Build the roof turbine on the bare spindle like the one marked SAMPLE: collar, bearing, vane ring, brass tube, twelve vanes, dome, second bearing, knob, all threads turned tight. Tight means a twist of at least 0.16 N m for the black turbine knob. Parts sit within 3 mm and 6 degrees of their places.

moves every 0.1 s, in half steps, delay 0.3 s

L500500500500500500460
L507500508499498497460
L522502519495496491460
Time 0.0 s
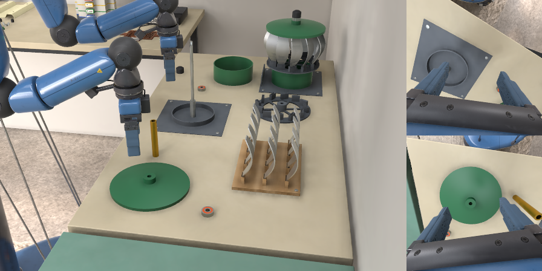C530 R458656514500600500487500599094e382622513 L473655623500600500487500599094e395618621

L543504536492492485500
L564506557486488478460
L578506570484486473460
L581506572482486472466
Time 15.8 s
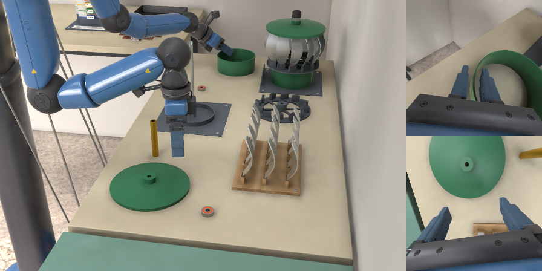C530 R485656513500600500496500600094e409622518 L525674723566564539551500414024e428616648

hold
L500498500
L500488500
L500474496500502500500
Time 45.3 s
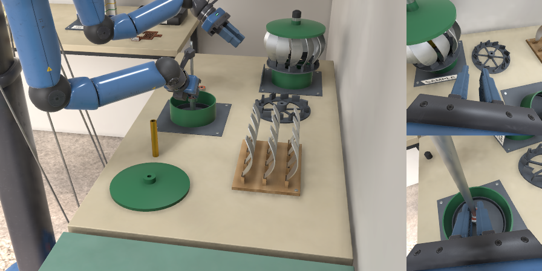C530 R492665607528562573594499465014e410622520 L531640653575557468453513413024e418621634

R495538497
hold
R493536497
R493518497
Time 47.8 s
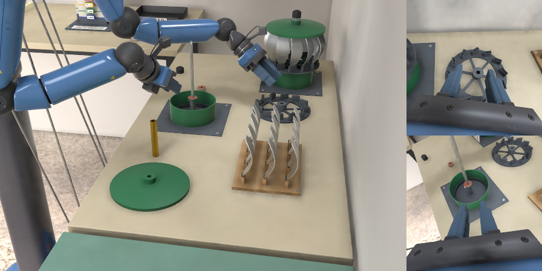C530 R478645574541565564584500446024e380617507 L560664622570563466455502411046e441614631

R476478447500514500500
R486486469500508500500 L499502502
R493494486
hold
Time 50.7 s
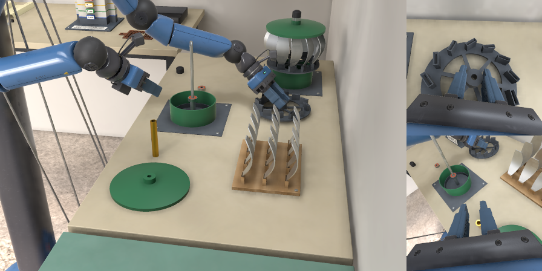C530 R468636550553564555572500431024e357607519 L566679616569565466456500410031e452609630

L436406490500516500500
R500500500 L436408490500518500500
L436408490499518502500
L438408491499518502500
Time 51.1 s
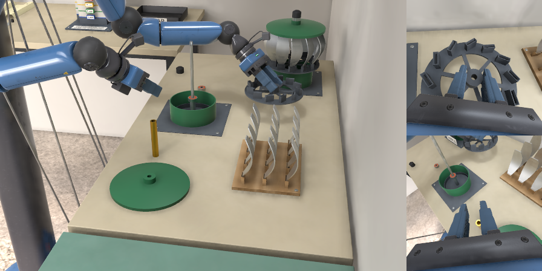C530 R468636550553564555572500430024e357607519 L558664615566565462451500413031e439615630

L438408491500518500500
L436408490498518499500
L433408486498518499500
L429412486498520499500
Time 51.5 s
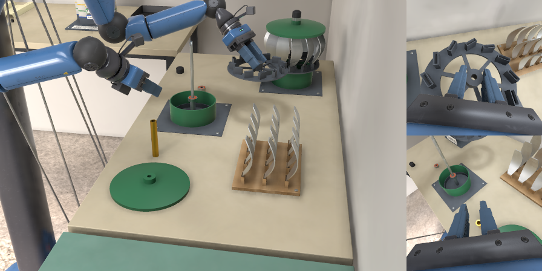C530 R468636550553564555572500430024e357607519 L542641612559566454439499421031e430618629

L424416488498522499500
L417428487498522499500
L408442485498520499500
L399466485498518499500
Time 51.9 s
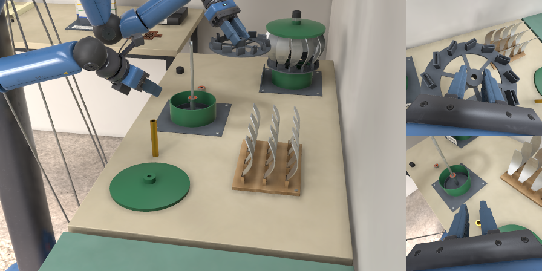C530 R468636550553564555572500430024e357607519 L529624610554566447430500428031e426620630

L392494484498518499500
L408516485498514499500
L439528489498510499500
L468528494
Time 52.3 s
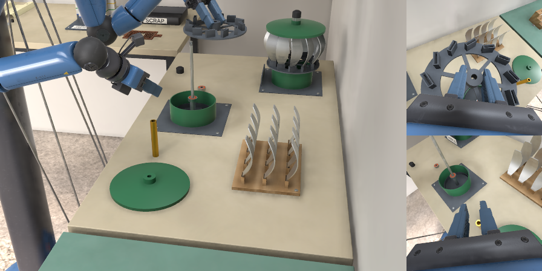C530 R468636550553565555572500430024e357607519 L510610607546565440421500439031e419621629

L490520498
L500510500
hold
hold
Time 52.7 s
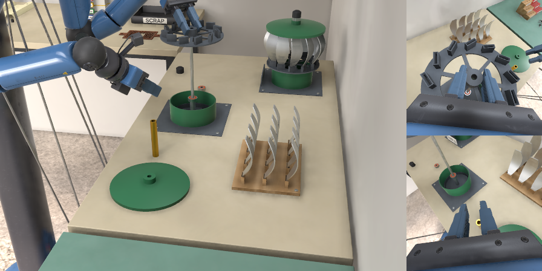C530 R468636550554564555572500430024e357607519 L493614604541564435416500446031e405622626

hold
hold
hold
L498502499
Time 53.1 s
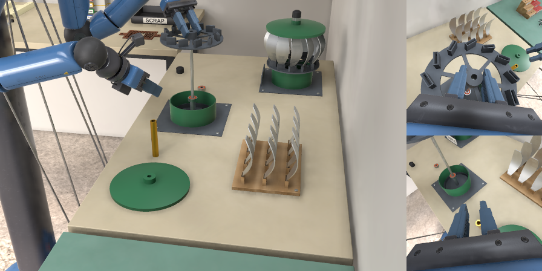C530 R468636550553565555572500430024e357607519 L493616604541564435416499446031e404622626

L499504497
L499502497
L498500499
L497502501
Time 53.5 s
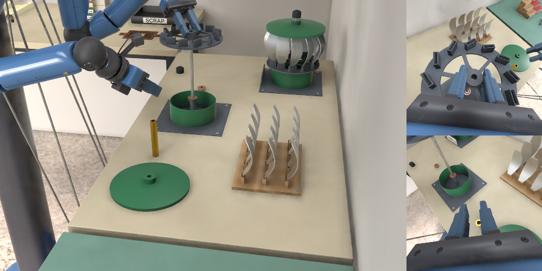C530 R468636550553564555572500430024e357607519 L492616604541564435416500446031e403622626

L500506500
L500512500
L500518500
L497518501
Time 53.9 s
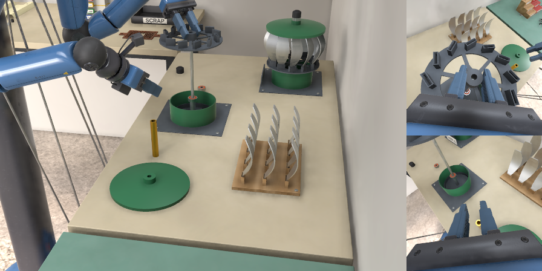C530 R468636550553564555572500430024e357607519 L492617604541564435416500447031e403622626

L498514499
L500506500
hold
hold
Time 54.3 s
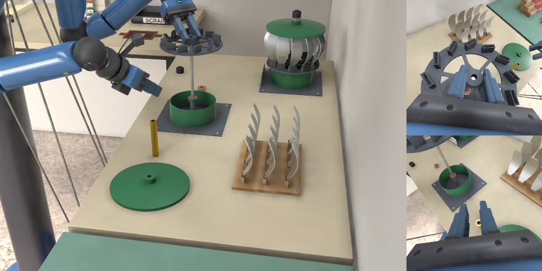C530 R468636550553564555572500430024e357607519 L492620604541564435415500447031e401622625

L500504500
L500514500
L500526500
L498538499
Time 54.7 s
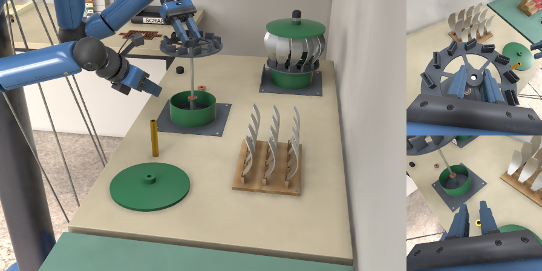C530 R468636550553564555572500430024e357607519 L492622604541564435416500446031e400622625

L497556501
L499574502
L500584500
L500586500
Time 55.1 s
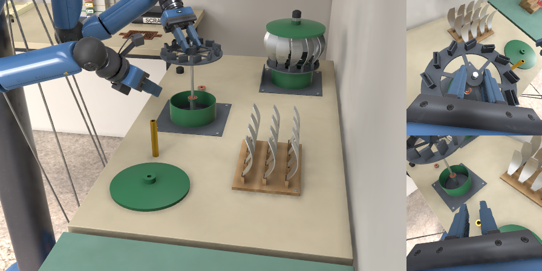C530 R468636550553564555572500430024e357607519 L492629604541564435415500447031e397622624

L498588499
L497584501
L497570501
L499552502
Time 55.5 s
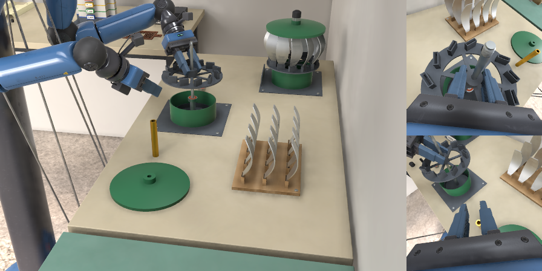C530 R468636550553564555572500430024e357607519 L492648604541564435415499447031e392621623

L500530500
L500514500502500501515
hold
hold
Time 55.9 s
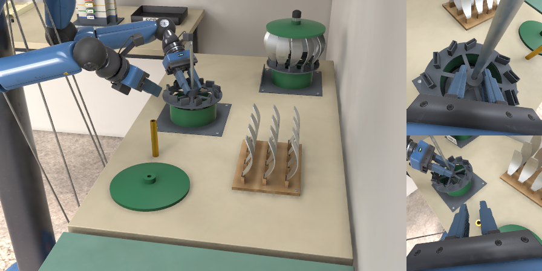C530 R468636550553564555572500430024e357607519 L492663604541564435415499447031e391621623

hold
hold
hold
R500502500500500500510
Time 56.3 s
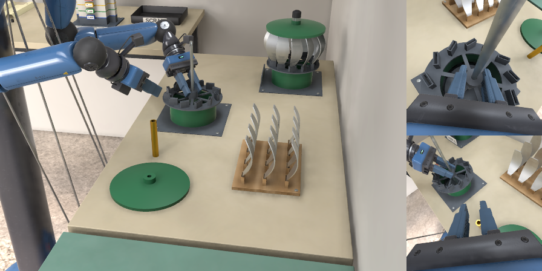C530 R468636550553564555572500430024e357607519 L492664604541565435415500447033e391621623

R500514500 L496492505
R500532500 L492482512
R498554499 L489470524
R498564499 L487458536
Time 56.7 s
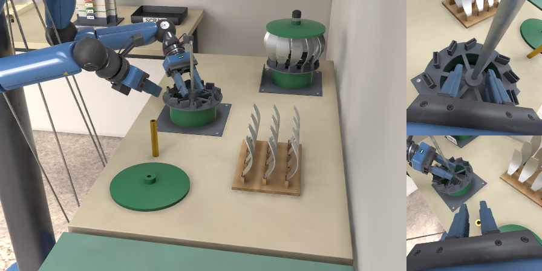C530 R468636550553564555572500430024e357607519 L492663604541565435415500447046e391621623

R500550500 L499450559507500503500
R500530500 L514452582514502509500
R500514500 L523464597515502510500
L527482606517500510500
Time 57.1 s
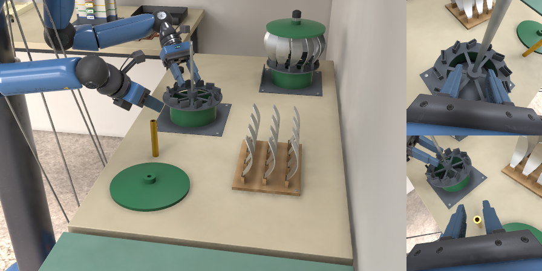C530 R468648550553564555572500430034e357607519 L489656610540565436415500447046e390621622

L527508606519500511500
L526532605521500512500
L522548599521500512500
L521552587519500511500
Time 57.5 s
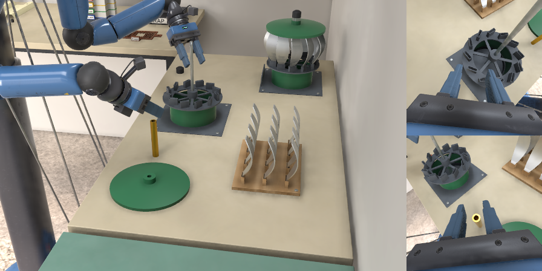C530 R468651550553564555572500430034e357607519 L493649629536574443415500447046e403622626

L516542565514500509500
L510528540509500504500
L505514518505500503500
hold
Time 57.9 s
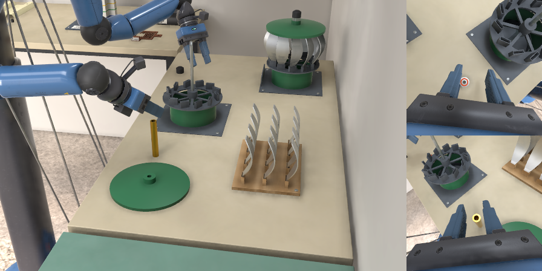C530 R468651550553564555572500430034e357607519 L498660652528585455415499447046e415621634

hold
hold
R499506502 L500500500
R499516502
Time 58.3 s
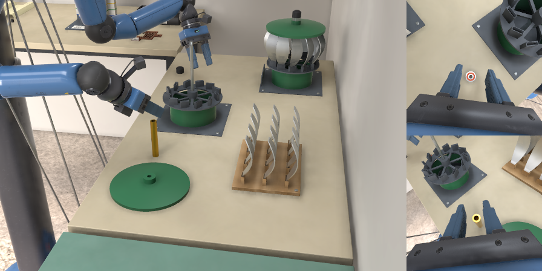C530 R468651550553565555572500430034e357607519 L499662656526586457415499447046e418621636

R500526500502498501500
R500532500
R500526500500500500500
R500518500
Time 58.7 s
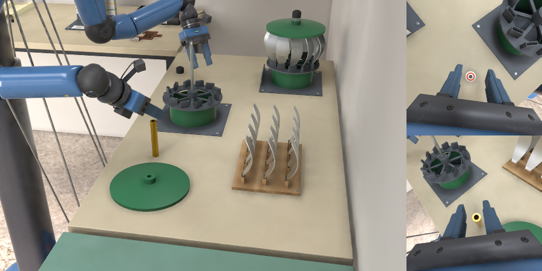C530 R468653550553564555572500430034e357607518 L499662656526587457415499447046e418621636

hold
hold
R500500500500500500466
R500500500
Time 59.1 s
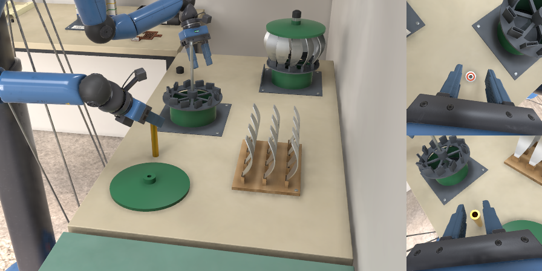C530 R468659550553564555572501431034e358608519 L499662656526587457415499447046e418621636

hold
hold
hold
hold
hold
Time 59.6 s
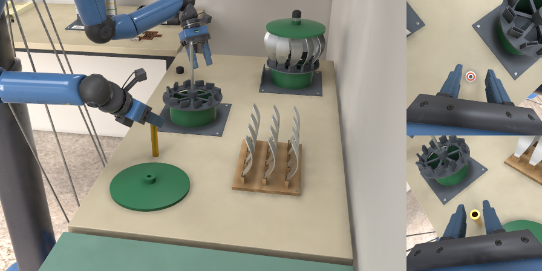C530 R468659550553564555572501431030e358608519 L499662656526587457415499447046e418621636

hold
R500498500
R500490500
R501478503
R505458513500498500500
R511438527500494500500
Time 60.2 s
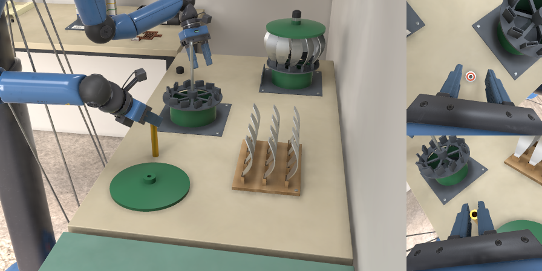C530 R468659550553564555572501431017e358608519 L499662656526587457415499447046e418621636

R522426548500490500500
R529422565500486500500
R532422573500484500500 L500500500
R532422573500484500500
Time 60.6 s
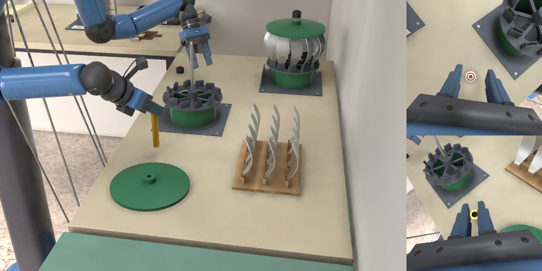C530 R469650554552565556573500432017e359608515 L499662656526587457415500447046e418621636

R532420573500484500500
R530420572500484500500
R530420572500484500500
R530420572500486500500
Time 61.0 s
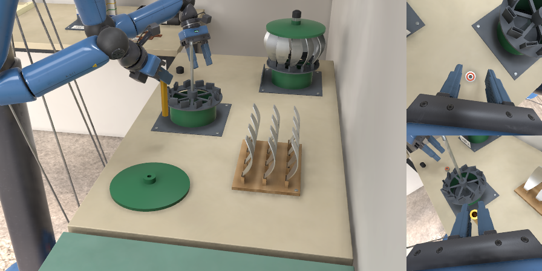C530 R476633569545565561580500441017e376616507 L499662656526587457415500447046e418621636

R531422570500486500500
R531422570503484499500
R531420570503484499500
R531424570500484500500
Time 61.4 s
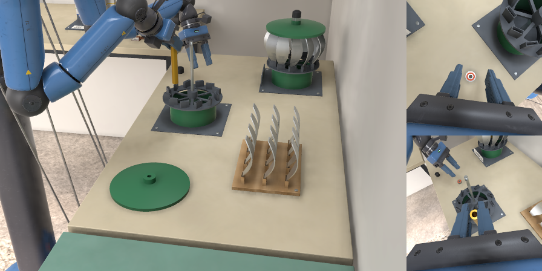C530 R482615585538565566587500450017e402622515 L499662656526587457415500447046e418621636

R528438566501486498500
R523456555503488499500
R512482530
R503502508
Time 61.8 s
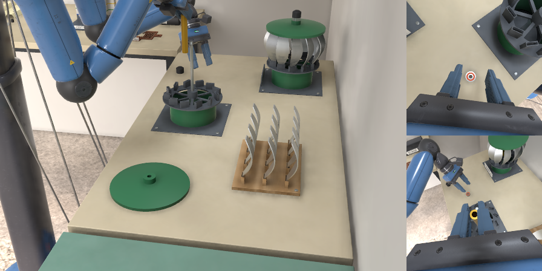C530 R489598601530565570592500461017e427619531 L499662656526587457415500447046e418621636

R498506499
hold
hold
hold
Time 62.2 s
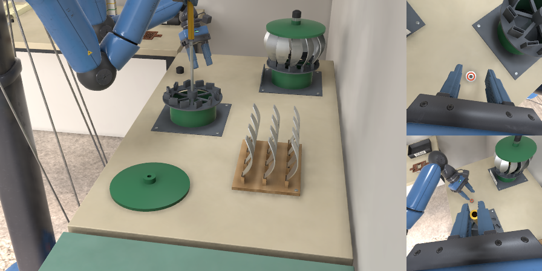C530 R492594609526564572594500466017e434616537 L499662656526587457415499447046e418621636

R502502501
R500506500
R498506499
R498508499
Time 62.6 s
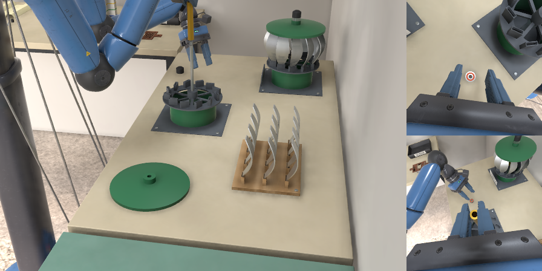C530 R492594608526564572594500466017e434617536 L499662656526587457415500447046e418621636

R498514499
R500518500
R500518500
R500514500
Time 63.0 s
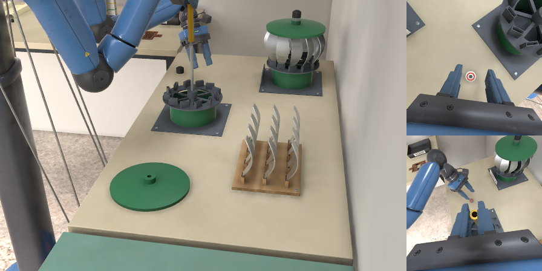C530 R492595609526564572594500466017e433617536 L499662656526587457415499447046e418621636

R500508500
hold
hold
hold
